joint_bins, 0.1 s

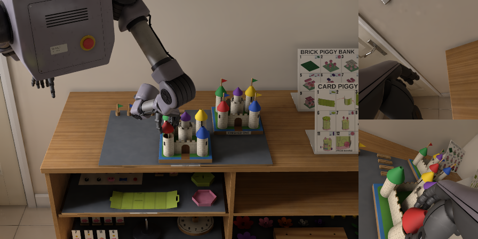R joints -52 11 111 -35 -62 104, 101 -415 153, -1 0 -100, 20 -98 -1, 47, tips 15 15 124, 23 77 126, 5 77 125, -12 43 56, -28 40 51. L joints 53 -23 8 136 33 -135, 614 -96 183, 0 0 -100, -100 0 0, 96, tips 15 12 123, 26 -105 124, 5 -106 125, -16 -106 122, -40 -102 103. Torso joints 709. Base. Camera -1432 425 1251, 74 -43 -52, -51 -86 -1

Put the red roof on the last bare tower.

128 127 126 127 129 129 86 128 128 128 128 128 128 128 128 128 128 128 128 128 128 128 128 128 128 128 128 128 255 128 128 128 128 128 128 128 128 128 128 128 128 128 128 128 128 128 128 128
